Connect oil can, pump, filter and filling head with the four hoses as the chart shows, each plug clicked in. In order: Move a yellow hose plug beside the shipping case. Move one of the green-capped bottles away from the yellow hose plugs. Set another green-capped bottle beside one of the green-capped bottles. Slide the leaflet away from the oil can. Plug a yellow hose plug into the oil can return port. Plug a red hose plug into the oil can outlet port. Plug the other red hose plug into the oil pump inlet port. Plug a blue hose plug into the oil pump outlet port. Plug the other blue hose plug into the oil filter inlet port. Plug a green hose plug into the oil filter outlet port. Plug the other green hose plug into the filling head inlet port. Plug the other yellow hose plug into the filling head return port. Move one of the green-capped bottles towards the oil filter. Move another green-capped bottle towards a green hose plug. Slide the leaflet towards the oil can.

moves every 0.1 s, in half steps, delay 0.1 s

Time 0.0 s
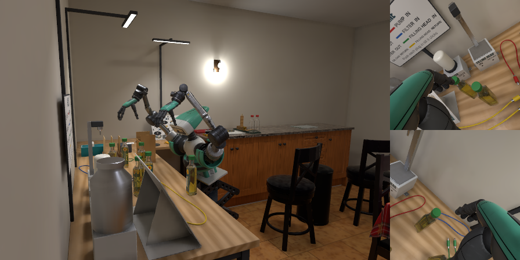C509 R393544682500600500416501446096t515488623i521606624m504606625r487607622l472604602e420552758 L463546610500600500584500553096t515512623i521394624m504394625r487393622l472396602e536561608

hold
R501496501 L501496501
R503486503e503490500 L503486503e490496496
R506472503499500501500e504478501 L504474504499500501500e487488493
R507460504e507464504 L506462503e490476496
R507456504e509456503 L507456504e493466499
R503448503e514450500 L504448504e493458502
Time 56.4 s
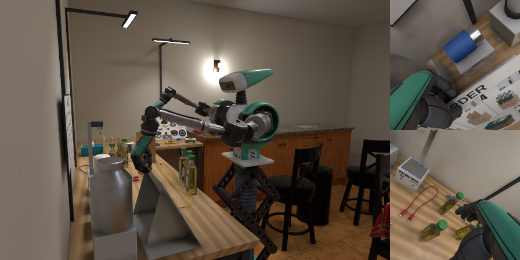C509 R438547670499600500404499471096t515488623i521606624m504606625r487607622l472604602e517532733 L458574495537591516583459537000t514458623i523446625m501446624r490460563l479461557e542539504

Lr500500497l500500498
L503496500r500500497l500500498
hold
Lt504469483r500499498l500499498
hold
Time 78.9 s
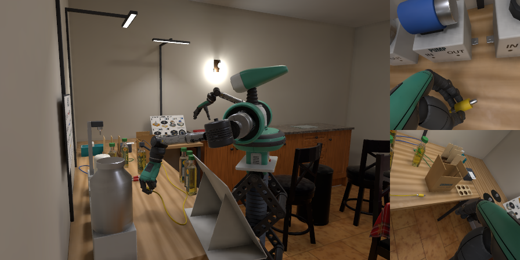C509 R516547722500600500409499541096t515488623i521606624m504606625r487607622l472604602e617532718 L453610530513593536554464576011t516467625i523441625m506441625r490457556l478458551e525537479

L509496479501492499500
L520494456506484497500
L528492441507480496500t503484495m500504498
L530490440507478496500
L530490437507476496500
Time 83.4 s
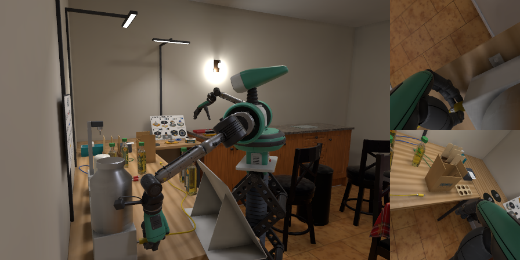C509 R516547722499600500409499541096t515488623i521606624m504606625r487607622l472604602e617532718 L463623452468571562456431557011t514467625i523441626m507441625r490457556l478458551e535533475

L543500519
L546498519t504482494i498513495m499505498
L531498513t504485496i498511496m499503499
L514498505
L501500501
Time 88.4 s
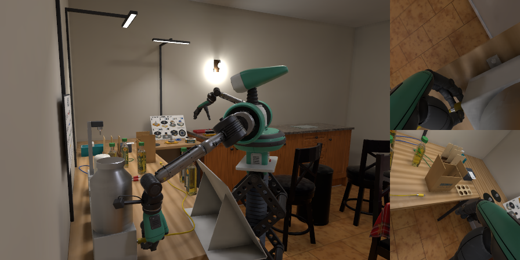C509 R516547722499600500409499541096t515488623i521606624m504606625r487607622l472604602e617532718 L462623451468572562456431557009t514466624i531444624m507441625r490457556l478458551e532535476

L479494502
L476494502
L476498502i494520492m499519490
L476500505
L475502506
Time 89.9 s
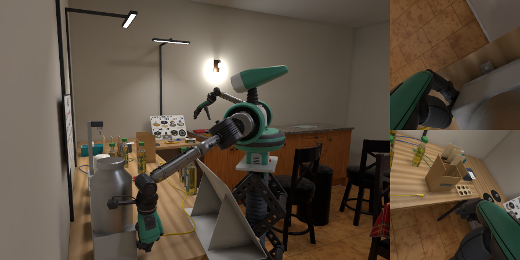C509 R516547722499600500409499541096t515488623i521606624m504606625r487607622l472604602e617532718 L459622448467572561457431558000t512448618i523448623m507441625r490458558l478459552e530536477

Ll500501503
Lr500501503
L496500510
L502498504
L502498504t503513505i500495501m500500499r500500501l501500501
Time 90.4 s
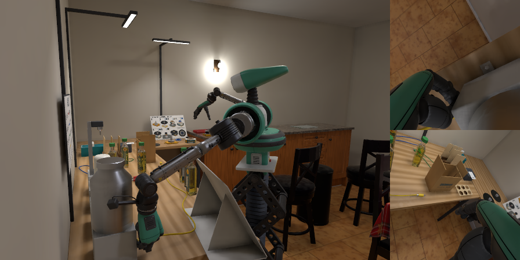C509 R516547722499600500409499541096t515488623i521606624m504606625r487607622l472604602e617532718 L459622448467572562458431558000t513449619i523447624m507441626r490459562l478460556e530536477

Lt502521505i501488501m500494499r500500502l500500502
L500500506t502526506i502484502m500490500l501501503
L497500506t502528505i501487501m500491500r500500502
Lt501528505r500500502l500500502
Lt501510501
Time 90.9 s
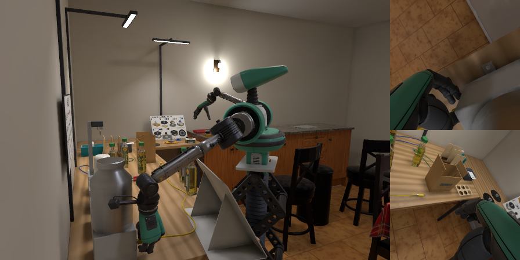C509 R516547722499600500409499541096t515488623i521606624m504606625r487607622l472604602e617532718 L459622449467571562458430558027t515473624i524432626m507432625r490459565l479461559e530536477

Lt500501500i499499500m500499500
L504498498t500496500
L514486491
L524474484
L534462491
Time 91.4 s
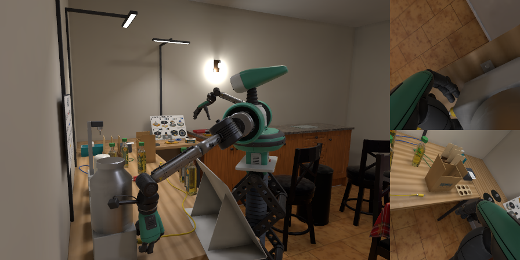C509 R516547722500600500409499541096t515488623i521606624m504606625r487607622l472604602e617532718 L460620448467571562458430558032t515477625i523430626m507430625r490459566l478461560e532534476

L537456505e556470484
L542452520e566462486
L540456524
L529472519
hold
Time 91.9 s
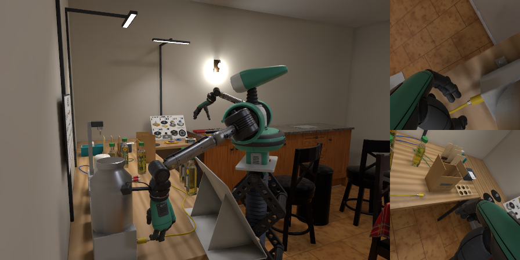C509 R516547722500600500409499541096t515488623i521606624m504606625r487607622l472604602e617532718 L470610450467571562458430558031t515476625i523430626m507430625r490459566l478461560e546526473

hold
L499500499
hold
L493508496499500501500
L481526491499498504500
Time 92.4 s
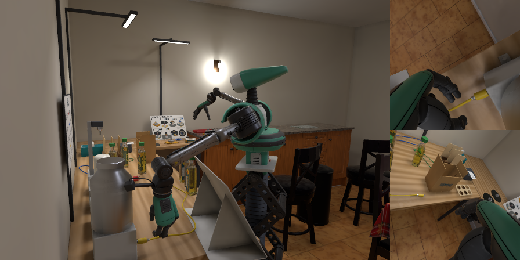C509 R516547722500600500409499541096t515488623i521606624m504606625r487607622l472604602e617532718 L471609451467571562458430558031t515476625i523430626m507430625r490459566l478461560e546526473

L473542488497498506500
L471544489497498506500
L474540498499498504500
L480530506
L486522514
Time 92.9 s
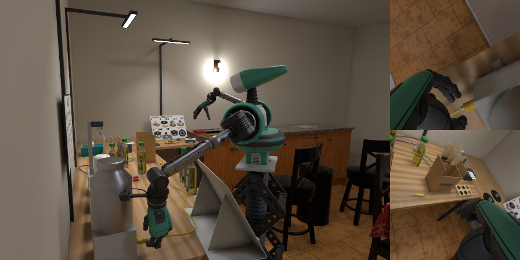C509 R515547722500600500409499541096t515488623i521606624m504606625r487607622l472604602e617532718 L464619449464570561460429558031t515476625i523430626m507430625r490459566l478461560e538531474

L488520516
L489516514
hold
hold
hold
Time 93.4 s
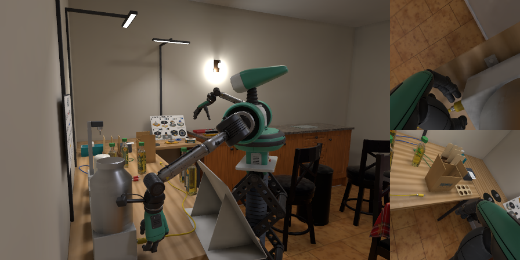C509 R516547722500600500409499541096t515488623i521606624m504606625r487607622l472604602e617532718 L462623452464571561460429558031t515476625i523430626m507430625r490459566l478461560e536533475

Lt500494500i500506500m500505500
hold
Lt500494500i500506500m500505500
Lt500495500i500506500m500505500
Lt500495500i500501500m500505500
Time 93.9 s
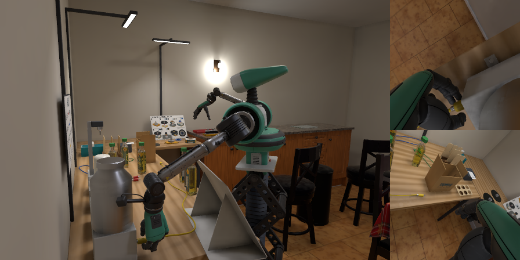C509 R516547722500600500409499541096t515488623i521606624m504606625r487607622l472604602e617532718 L462623452463571561460429558019t516470625i524436626m507436625r490459566l478461560e536533475

Lt499495500m500502500
Lt499495500m500499500
Lt500498499i500502499m500502499
Lt501494498i500506499m499506498r500500499l501500499
Lt501489496i499509498m499509497r500500497l501500497
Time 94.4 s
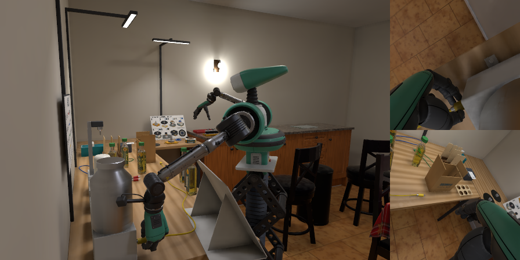C509 R516547722500600500409499541096t515488623i521606624m504606625r487607622l472604602e617532718 L462623452463571561460429558014t515466625i524437625m506437625r490459566l479461560e536533475

Lt502486496i499509498m499509497
Lt502486495r500500497
L500500500501504499500r500500497l501500498
L501498499503510494500l501500498
L501498499503512491500r500500497l500500498
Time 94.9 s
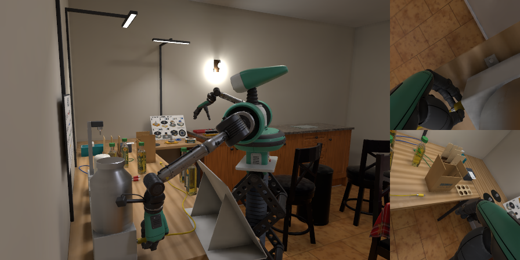C509 R516547722500600500409499541096t515488623i521606624m504606625r487607622l472604602e617532718 L462623452466571562461429559011t516465624i524438626m506440625r490459561l479461556e535533475

Lt501487496m500506498r500500497l500500498
hold
Lr500499497l500499498
hold
L500500500t501483494i498510497m500507497
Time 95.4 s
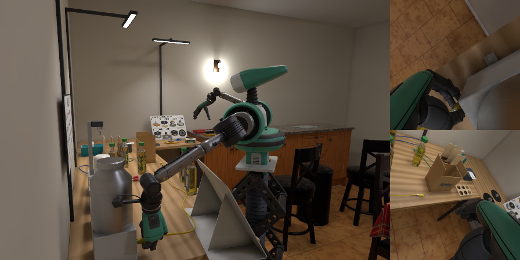C509 R516547722500600500409499541096t515488623i521606624m504606625r487607622l472604602e617532718 L462623452470571564461430560011t516465624i524438626m506440625r490459557l479460553e534534475

L494498500503496497500t502473488i497515494m500512494r499499499l500499499
L489496500503492494500t502471487i497516494m500513494
L486494500503492494500t502476490i498514495m500511495r499499499l500499499
L483494500501494496500t503473488i497515494m499513493r500499499
L482494499t504471486i497517493m499515492
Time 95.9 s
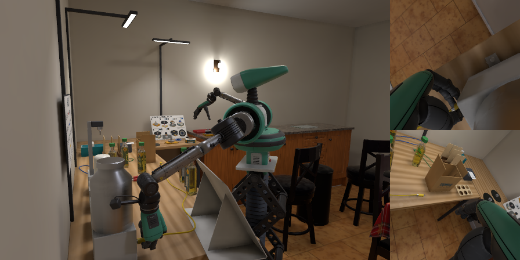C509 R516547722499600500409499541096t515488623i521606624m504606625r487607622l472604602e617532718 L461622452471571564455431556009t515463624i524439626m506440625r490458556l478459551e531536476

L480494498t505468484i497519492m499517491
L477496498i497520492
L476498499
L475500501t505468483i496519492m499517491
L475500501
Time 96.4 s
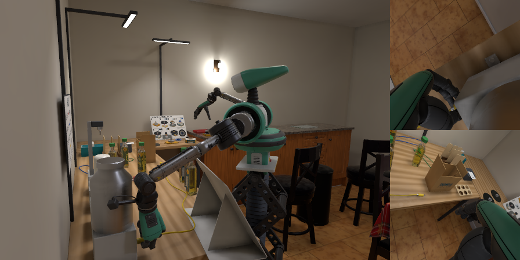C509 R516547722499600500409499540096t515488623i521606624m504606625r487607622l472604602e617532718 L461622452472572563453432556009t514462623i523438626m505439625r490457556l478459551e529537477

L474496498
L477494495500500506500
L479498493500502508500
L481502493500504508500
L483504498
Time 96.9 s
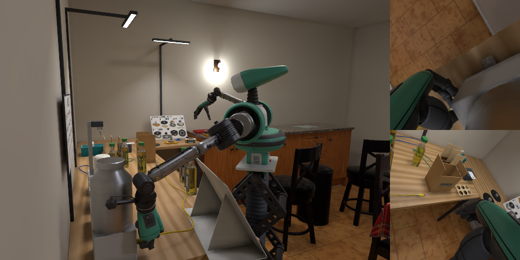C509 R516547722499600500409499541096t515488623i521606624m504606625r487607622l472604602e617532718 L459622451472571564456431557008t512461622i523437626m504438625r490457556l478459551e528538478

L482502502499500504500
hold
hold
L480500500
L476498499
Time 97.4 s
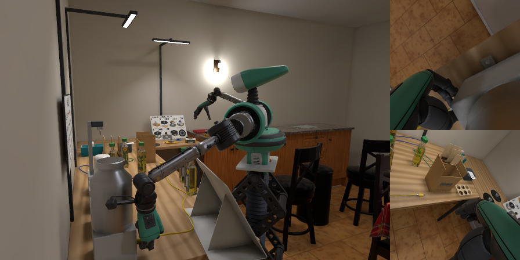C509 R516547722499600500409499541096t515488623i521606624m504606625r487607622l472604602e617532718 L459622451471571564456431557008t512461622i523437626m504438625r490457556l478459551e528538478

L473498502500498503500
L472498504501496501500
L472498501
L473496496t507471485
L474498495497502509500
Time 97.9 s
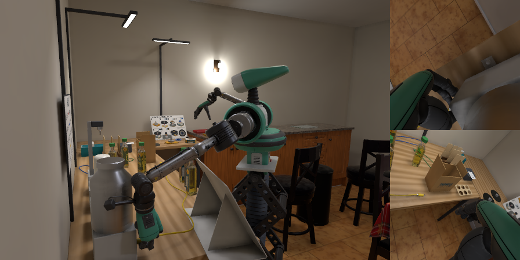C509 R517547722499600500409499541096t515488623i521606624m504606625r487607622l472604602e617532718 L459622450472572564454432556008t511460622i523437626m503437626r490457556l478459551e526539479

L476502494497504511500
L476506496497504511500
L473506499
hold
L473506499
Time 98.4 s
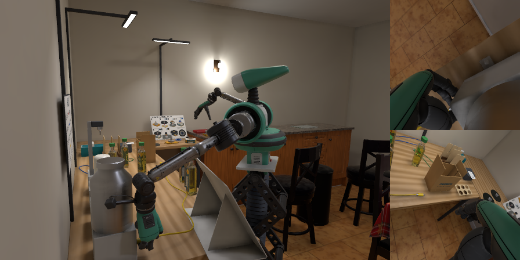C509 R517547723499600500409499541096t515488623i521606624m504606625r487607622l472604602e617532718 L459622450472572564457431558008t511460622i523437626m503437626r490457556l478459551e527539478

L473506499
hold
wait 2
L487502502
L500498503t506478490i499515495m502515494
L502498504t502492497i500505498m501505498
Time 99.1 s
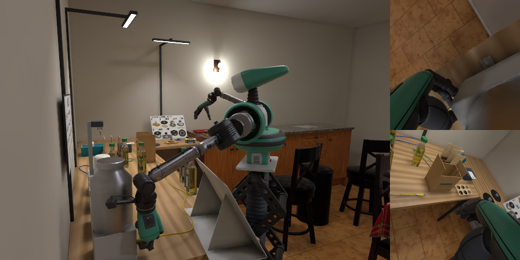C509 R516547722499600500409499541096t515488623i521606624m504606625r487607622l472604602e617532718 L459622450471571564458431558008t512460622i524437626m504438626r490457556l478459551e529537477

Lt498500500i499500500m499499500
Lt498501500i499499500m499498500
Lt498502500i499499500m499498500
Lt499502500i499499500m500498500
L499500501t500508500i499496499m500495500r500501501l500501501
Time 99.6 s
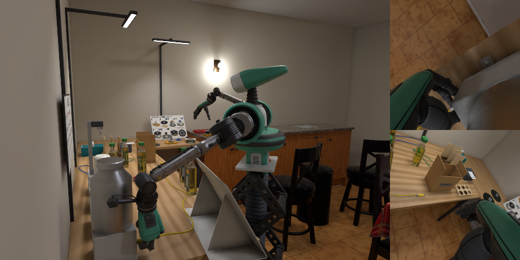C509 R516547722499600500409499541096t515488623i521606624m504606625r487607622l472604602e617532718 L459622451470571564458430558014t510462623i523434626m503434626r490457556l478459551e530536477

Lt502512501i500493499m501491499r500503503l500501504
Lt503511501i501493499m503493499r500502506l500501503
Lt504508502i501498500m503498500r500501504l501501506
L503498497t503504501i501502500m502503500r500500503l501501504
L511486491r500500502l501501504
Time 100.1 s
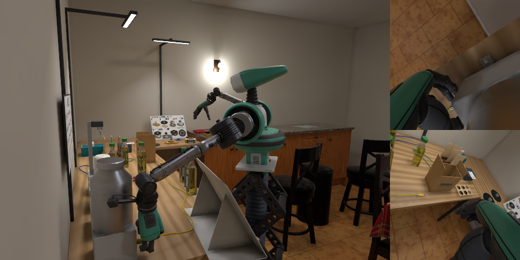C509 R516547722500600500409499541096t515488623i521606624m504606625r487607622l472604602e617532718 L459621451470571564459430558033t514476624i524428625m506428625r490460561l479460557e530536477

L521474484r500500502
L531462491r500500502
L540456505r500500502l500500501
L543452519r500500502
L542456526r500500502
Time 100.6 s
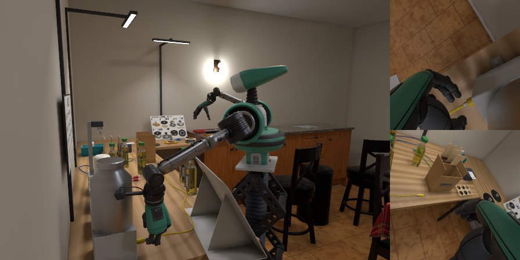C509 R516547722500600500409499541096t515488623i521606624m504606625r487607622l472604602e617532718 L467613450470571563459430559031t515476624i524430625m506430625r490460565l479461559e541529474

L526472519e539484493
L510488507
hold
hold
hold
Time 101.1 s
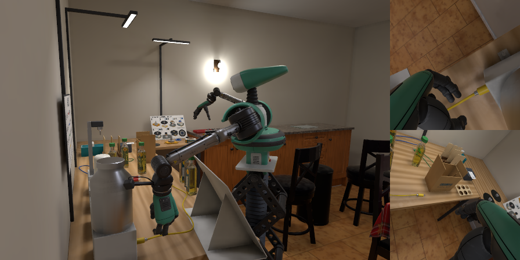C509 R516547722500600500409499541096t515488623i521606624m504606625r487607622l472604602e617532718 L471609453470571564459430558031t515476624i524430625m506430625r490460566l479461560e546526473

L521500539494508503500
L539502578490516507500
L541502599486526509500
L526504597486532509500
L506506589485534507500
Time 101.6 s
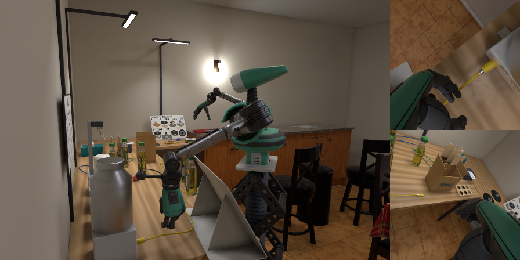C509 R516547723499600500409499541096t515488623i521606624m504606625r487607622l472604602e617532718 L478610472477576561475435572031t515476624i524430625m506430625r490460566l479461560e557519473

L492508578486536506500
L483508567487538505500
L480508561490538504500
L477506559490538504500
L476506554490538504500
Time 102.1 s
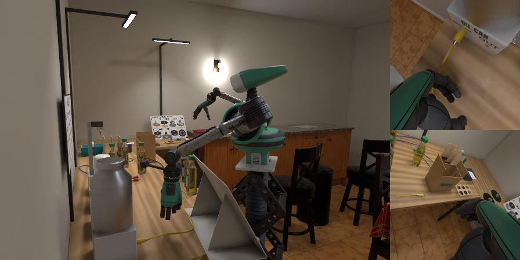C509 R516547722500600500409499541096t515488623i521606624m504606625r487607622l472604602e617532718 L475612487492581558501442581031t515476624i524430625m506430625r490460566l479461560e554518474

L473506552490538504500
L474506550492536503500
L474504547492536503500
L476504546490538502500
L477502547490538504500
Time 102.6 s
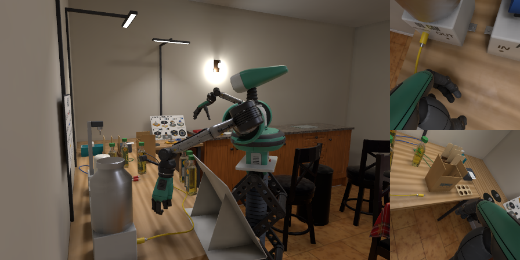C509 R516547722500600500409499541096t515488623i521606624m504606625r487607622l472604602e617532718 L469614499508586551529449581031t515476624i524430625m506430625r490460566l479461560e546522474

L481502543492536503500
L488502527494524503500
hold
hold
hold
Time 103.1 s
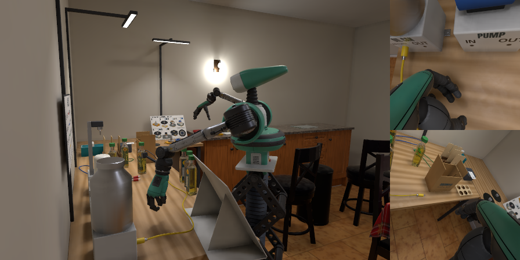C509 R516547722500600500409499541096t515488623i521606624m504606625r487607622l472604602e617532718 L466614505515588545544453577031t515476624i524430625m506430625r490460566l479461560e542524474

hold
B505496500
B513488500
B522479501
B529472501
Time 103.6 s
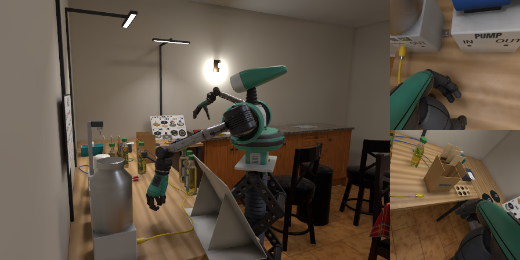C509 R514546726499600501409499541096t515488623i521606624m504606625r487607622l472604602e614532724 L464615509515588546544453576031t515476624i524430625m506430625r490460566l479461560e540524480

L496496510499500499500 B536466501
B541462501
B543460502
B542460502
B539463501
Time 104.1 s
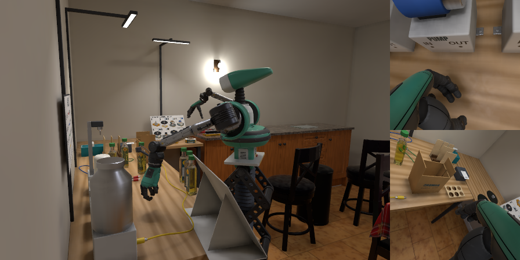C509 R500547753500600500408500540096t515488623i521606624m504606625r487607622l472604602e602532749 L452614535515588545543453577031t515476624i524430625m506430625r490460566l479461560e529524504

B535468501
B528474501
B519482501
B509491500
hold
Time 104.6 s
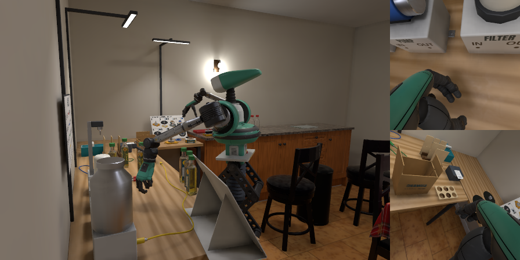C509 R492548769500600500408500540096t515488623i521606624m504606625r487607622l472604602e594532764 L445614551515588545543453577031t515476624i524430625m506430625r490460566l479461560e521524519

hold
hold
hold
hold
L484502537497514503500
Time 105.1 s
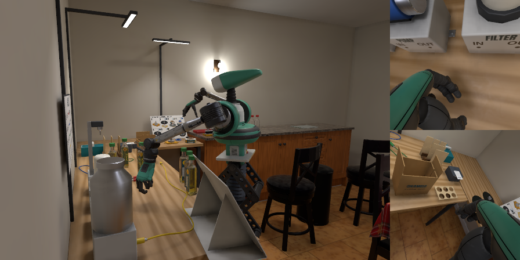C509 R493547768500600500408499540096t515488623i521606624m504606625r487607622l472604602e594532764 L445614550515588545543453577031t515476624i524430625m506430625r490460566l479461560e522524519

L472504570496530504500
L465506589493538504500
L465506586492538506500
L467506584493538507500
L469506581495538509500
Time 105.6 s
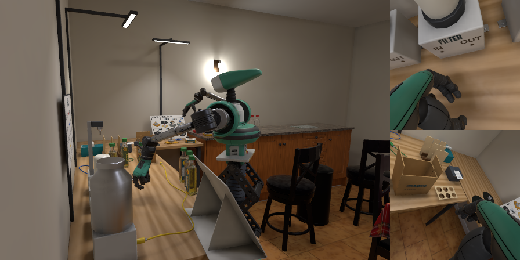C509 R493547767500600500408499540096t515488623i521606624m504606625r487607622l472604602e594532764 L437616571524591534569460561031t515476624i524430625m506430625r490460566l479461560e510532522

L472506578495538509500
L474506574496536507500
L473504571497536509500
L475504570497538509500
L476504568496538510500
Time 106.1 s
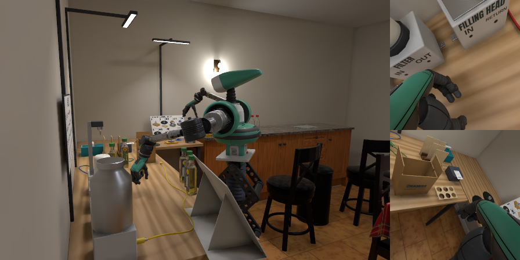C509 R493547767500600500408499540096t515488623i521606624m504606625r487607622l472604602e594532764 L431617587526594523586466539031t515476624i524430625m506430625r490460566l479461560e499542527

L479506566499536510500
L479506563499536510500
L482506560499538510500
L482504557499538510500
L483504556500538511500
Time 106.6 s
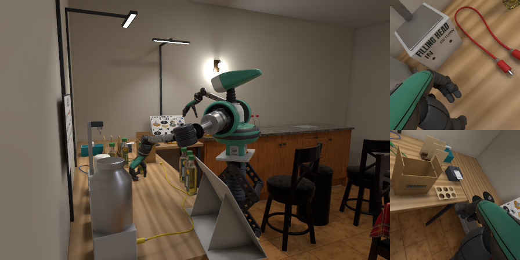C509 R493547767500600500408499540096t515488623i521606624m504606625r487607622l472604602e594532764 L426619603525596513596474508031t515476624i524430625m506430625r490460566l479461560e491549534

L483504553502536510500
L484504551502536510500
L484504548502536510500e479508522
L486504547502538510500
L486504544502538510500
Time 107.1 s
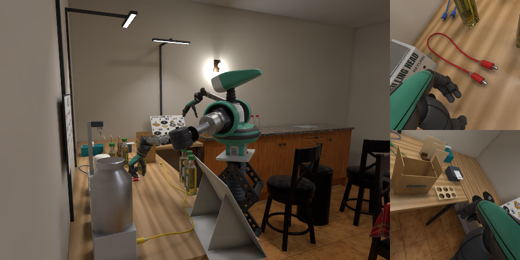C509 R493547767500600500408499540096t515488623i521606624m504606625r487607622l472604602e594532764 L421620616519598505595483473031t515476624i524430625m506430625r490460566l479461560e486552540

L487504543503538508500
L485504539504536510500
L487504537506536508500
L488504536506536508500
L488502533506538508500
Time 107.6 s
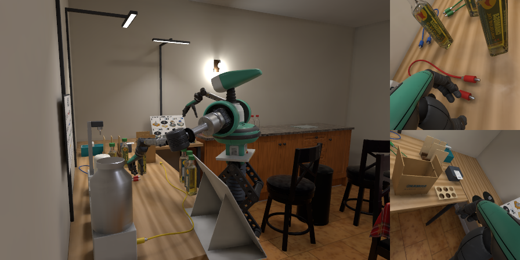C509 R493547767500600500408499540096t515488623i521606624m504606625r487607622l472604602e594532764 L418622625514599503584490446031t515476624i524430625m506430625r490460566l479461560e482555545

L488502533506538508500
L488504530506536508500
L488504530506536508500
L489504526506538506500
L489504526506538506500
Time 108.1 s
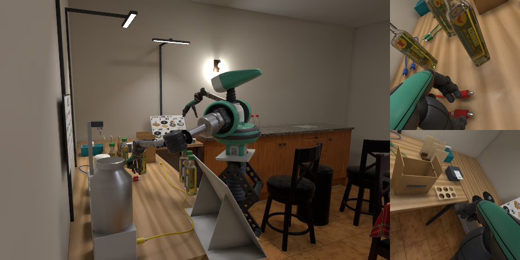C509 R493547767500600500408499540096t515488623i521606624m504606625r487607622l472604602e595532764 L415623633510599504562497421031t515476624i524430625m506430625r490460566l479461560e479558550

L489504523507538507500
L489504520507538507500
L489504517507534504500
L493504513504522501500
L499502504501510501500
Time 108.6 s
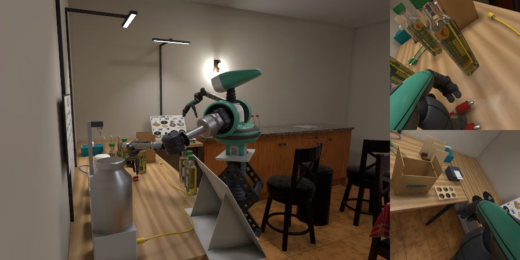C509 R493547767500600500408499540096t515488623i521606624m504606625r487607622l472604602e595532764 L412624638508599507536504407031t515476624i524430625m506430625r490460566l479461560e476562558

L500500500
hold
hold
L486510503503492494500
L473520508504486490500
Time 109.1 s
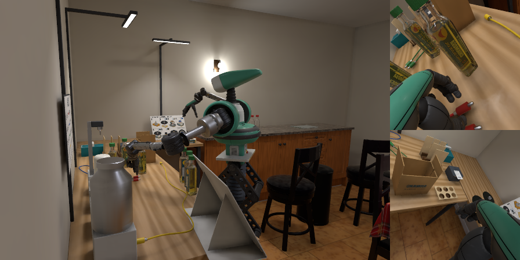C509 R493547767499600500408499540096t515488623i521606624m504606625r487607622l472604602e594532764 L411624638508599508537504407031t515476624i524430625m506430625r490460566l479461560e476563559

L475528506504486490500e489508529
L485528505503492494500
L494528500
L500526500
L501522499
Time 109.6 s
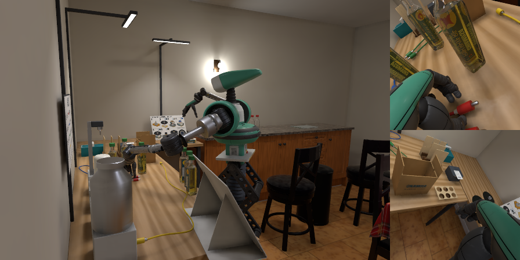C509 R493547767500600500408499540096t515488623i521606624m504606625r487607622l472604602e594532764 L407632639513599511543504410031t515476624i524430625m506430625r490460566l479461560e475565564

L500516500
hold
L500506500
hold
hold
L499500501501508496500
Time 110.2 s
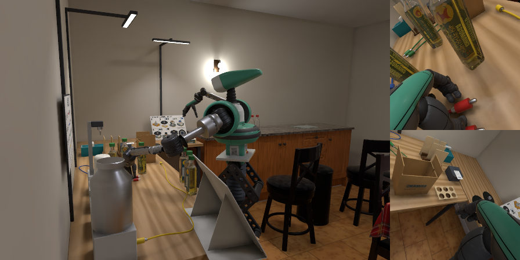C509 R493547767499600500408499540096t515488623i521606624m504606625r487607622l472604602e595532764 L407633639512599510543504410032t515476624i524430625m506430625r490460566l479461560e475566565

L499496504503514491500
L499496504504512493500t499500500
L499498501
hold
L501500499
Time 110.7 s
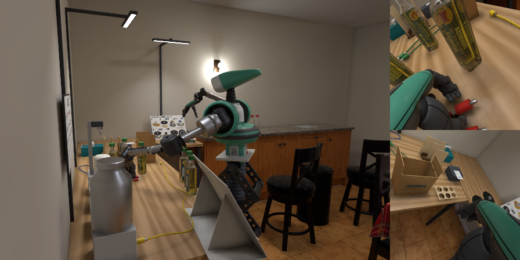C509 R493547768500600500408500540096t515488623i521606624m504606625r487607622l472604602e594532764 L407633640517598511537504407031t515476624i524430625m506430625r490460566l479461560e474567569

hold
Lt500495500i500505500m500505500
hold
hold
Lt500496500i500505500m500505500
